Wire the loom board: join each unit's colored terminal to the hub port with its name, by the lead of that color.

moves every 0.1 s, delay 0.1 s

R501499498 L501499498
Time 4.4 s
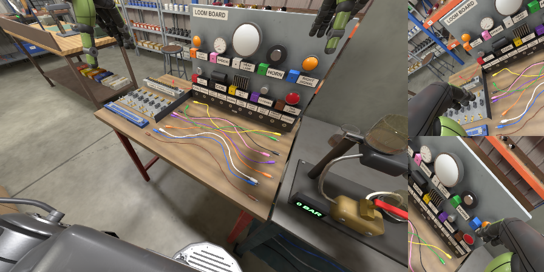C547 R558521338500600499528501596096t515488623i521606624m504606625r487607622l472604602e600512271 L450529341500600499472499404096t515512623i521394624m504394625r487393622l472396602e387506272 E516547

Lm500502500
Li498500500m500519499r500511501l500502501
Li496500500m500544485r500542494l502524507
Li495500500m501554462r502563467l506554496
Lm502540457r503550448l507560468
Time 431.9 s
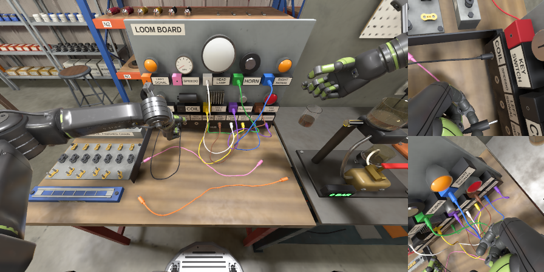C547 R564549345404526503525584549011t517528606i518565608m506543575r490541566l478539560e625559271 L477606370560550563565424498001t518466606i519444608m507455563r490457556l478458551e400558303 E500547

L499499518
L499499513
hold
hold
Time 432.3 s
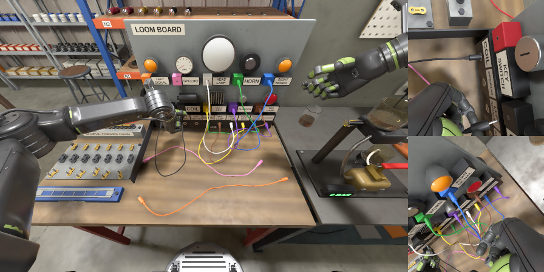C547 R564549345404526503525584549011t517528606i518565608m506543575r490541566l478539560e625559271 L477606376559549564564424499001t518466606i519444608m507455563r490457556l478458551e403558304 E500547

hold
hold
hold
L500500501
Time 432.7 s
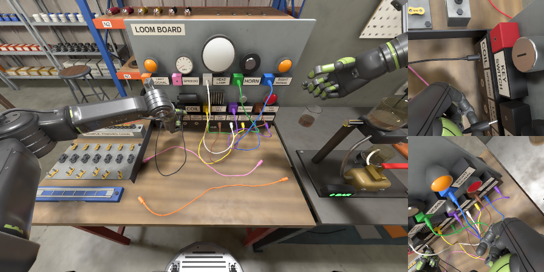C547 R564548345404526503525583549011t517528606i518565608m506543575r490541566l478539560e625559271 L477606376559549564565424499001t518466606i519444608m507455563r490457556l478458551e403558305 E500547

L500501503
L500502503
L500502502
L501502502
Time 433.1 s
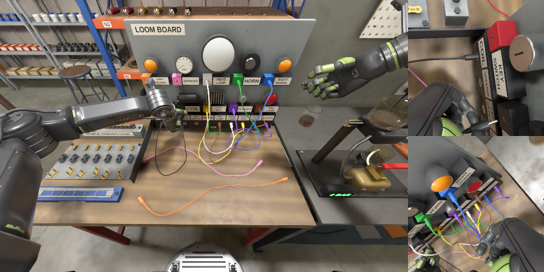C547 R564549345404526503525584549011t517528606i518565608m506543575r490541566l478539560e625559271 L477607378559549564565424499001t518466606i519444608m507455563r490457556l478458551e404558305 E500547

L501502503
L500502503
L500502503
L499501502
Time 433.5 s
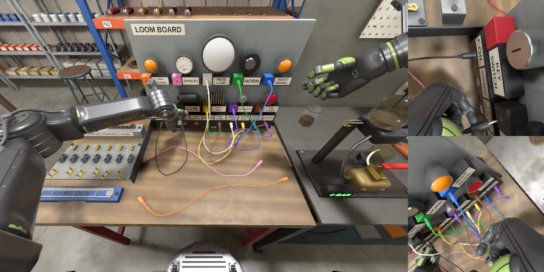C547 R564549345404526503525584549011t517528606i518565608m506543575r490541566l478539560e625559271 L478609379559549564565424499001t518466606i519444608m507455563r490457556l478458551e405559306 E500547

L499499502
L499498503t502493497i502507496
L499498504t502491496i502509495
L498498505t503490495i502510494
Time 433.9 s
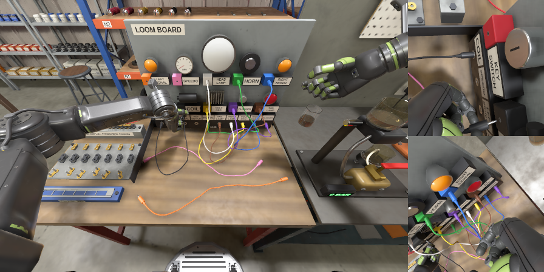C547 R564548345404526503525583549011t517528606i518565608m506543575r490541566l478539560e625559272 L478609380559550564565424499001t517465606i519444607m507455563r490457556l478458551e406559307 E500547

L499499500t503487493i502512492
Li502513491
L499500498i502513492
hold
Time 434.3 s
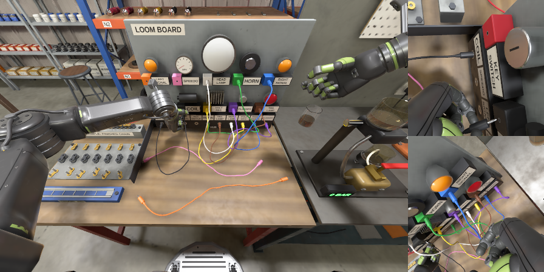C547 R564549345404526503525584549011t517528606i518565608m506543575r490541566l478539560e625559271 L478609380559549564565424499001t517465605i519444607m507455563r490457556l478458551e406559306 E500547

hold
hold
Lt503488495i502511493
L499499499t502493497i501507496m500499499r499500499l500500499
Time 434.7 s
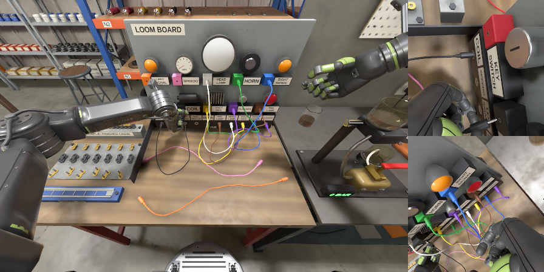C547 R564548345404526503525583549011t517528606i518565608m506543575r490541566l478539560e625559271 L478609380559549564565424499001t518465606i519444607m507455563r490457556l478458551e405559306 E500547

L499499498t502495498i501506497
L499499497
L500497496
L500496496m500501501
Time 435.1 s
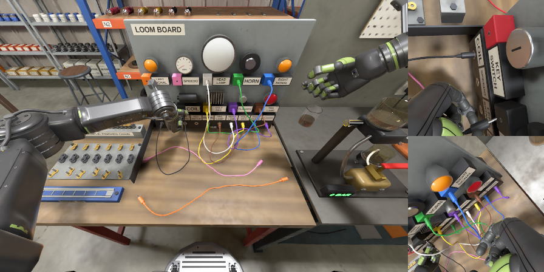C547 R564549345404526503525584549011t517528606i518565608m506543575r490541566l478539560e625559271 L478609379559549564565424499002t519466606i519444607m507454562r489457555l478458550e405559306 E500547

L500497497
hold
hold
hold
L500500501
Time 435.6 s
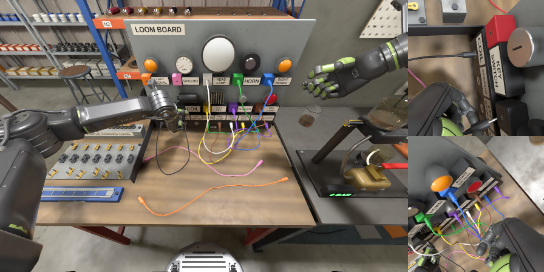C547 R564548345404526503525584549011t517528606i518565608m506543575r490541566l478539560e625559271 L478608379559549564565424499001t519466606i519444607m507455563r489457555l478458550e405559306 E500547

L501500503
L500500503
L499499503
L498498504t500493497i501507496l500500501
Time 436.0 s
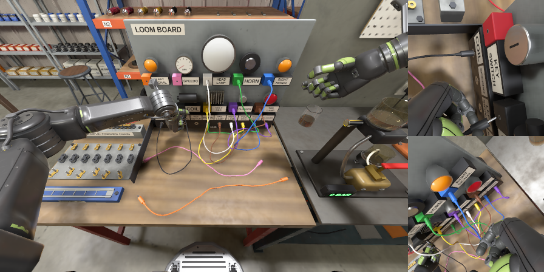C547 R564548345404526503525583549011t517528606i518565608m506543575r490541566l478539560e625559271 L479609380559549564565424499001t518466606i519444607m507455563r489457555l478458550e406559307 E500547

L497497505500500500500t501492496i502508495
L496496504t502490495i502510494
L496496501t502489494i502511493
L495496500t502487494i502512492
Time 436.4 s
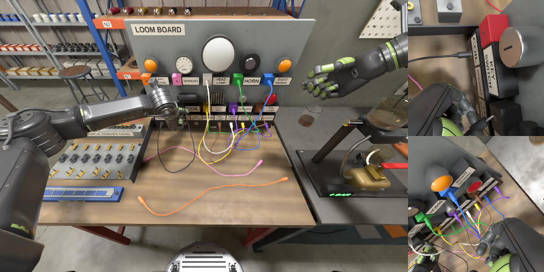C547 R564549345404526503525584549011t517528606i518565608m506543575r490541566l478539560e625559271 L478608381559550564565424499001t518465605i520444608m507455563r489457556l478458551e406559307 E500547

L495495500t502486494i502514491
L496495500t502487494
L496496501t503486493i501515490
hold
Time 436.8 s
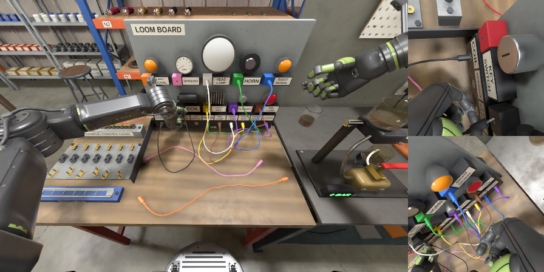C547 R564548345404526503525583549011t517528606i518565608m506543575r490541566l478539560e625559271 L477607381559550564565424499000t517465605i519444608m507455563r489457556l478458551e405559306 E500547

L497498502
hold
L498499502
hold
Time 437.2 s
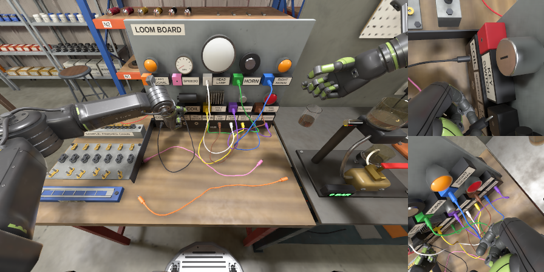C547 R564549345404527503525583549011t517528606i518565608m506543575r490541566l478539560e625559272 L476607382559550564565424499000t517465605i518444608m507455563r489457556l478458551e405559306 E500547

hold
hold
hold
hold
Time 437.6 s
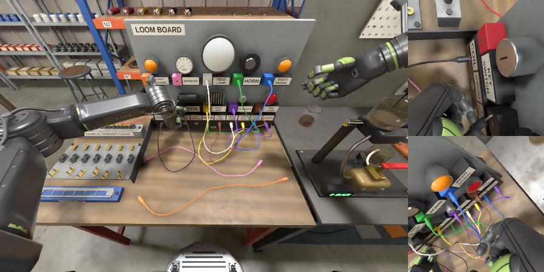C547 R564548345404526503525583549011t517528606i518565608m506543575r490541566l478539560e625559272 L476607382559549564565424499000t518465605i519444608m507455563r489457556l478458551e405559306 E500547

hold
hold
hold
L499499498
L500499495
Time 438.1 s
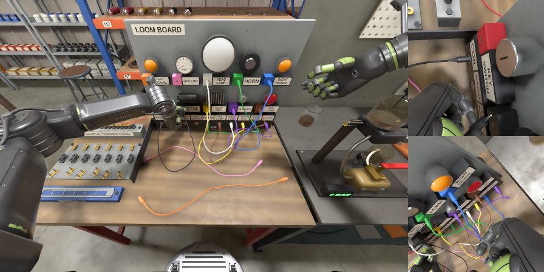C547 R564548345404526503525583549011t517528606i518565608m506543575r490541566l478539560e625559272 L476607382559549564565424499000t518465605i519444608m507455563r489457556l478458551e405559306 E500547

L503501495
L506502497
L509503497t502490497i503512493l501500500
L509503497t501495499i502508495m500500499
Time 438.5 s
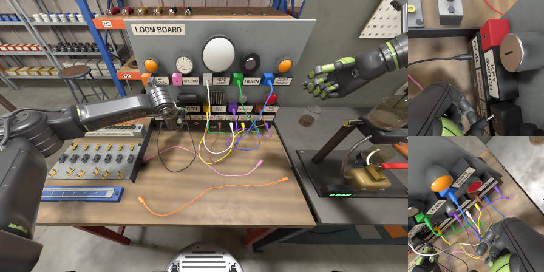C547 R564549345404526503525584549011t517528606i518565608m506543575r490541566l478539560e625559271 L479608380559549564565424499000t519465606i518444608m507455563r489457556l478458551e406559307 E500547

L505502498499500500500
hold
Lt500493497
hold
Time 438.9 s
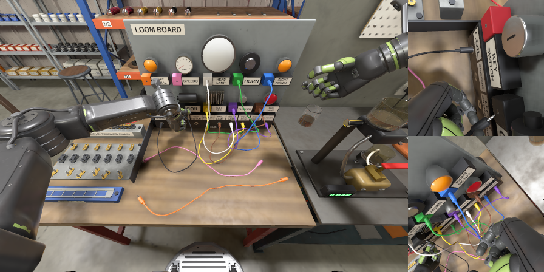C547 R564549345404526503525584549011t517528606i518565608m506543575r490541566l478539560e625559271 L480609380559550563565424500001t519466607i520444608m507455562r489457556l478458551e407559307 E500547

hold
hold
hold
L499498499
L498497498
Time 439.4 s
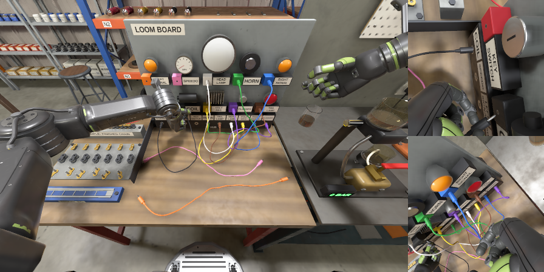C547 R564548345404526503525584549011t517528606i518565608m506543575r490541566l478539560e625559271 L480609380559550563565424500001t519466607i520444608m507455562r489457556l478458551e408559307 E500547

L497497498
L497496497
L497496497
L497496497
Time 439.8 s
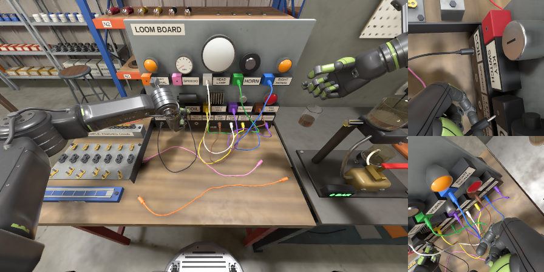C547 R564548345404526503525584549011t517528606i518565608m506543575r490541566l478539560e625559271 L480608379559550563565424500001t519466607i520444608m507455562r489457556l478458551e407559307 E500547

L497496497
L497497499
L498498501
L498498502
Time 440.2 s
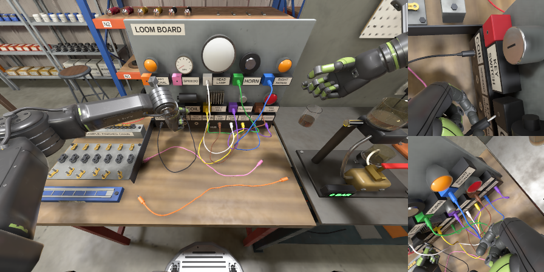C547 R564548345404526503525583549011t517528606i518565608m506543575r490541566l478539560e625559271 L479607379559550563565424500001t519466607i520444608m507455562r489457556l478458551e406559306 E500547

L499498502
L498498502
L498498502
L497497501
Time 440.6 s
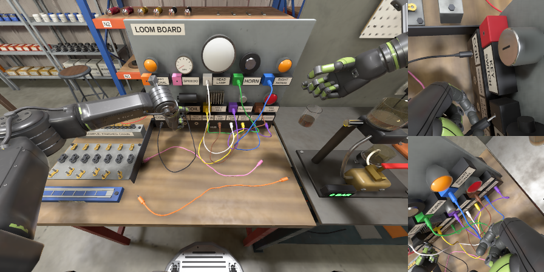C547 R564549345404526503525584549011t517528606i518565608m506543575r490541566l478539560e625559271 L479607380559550563565424500001t519466607i520444608m507455562r489457556l478458551e406558307 E500547

L496496498
L494495497
L494495498t501491496i501509495m500500501
L495495498t501490495i501510494
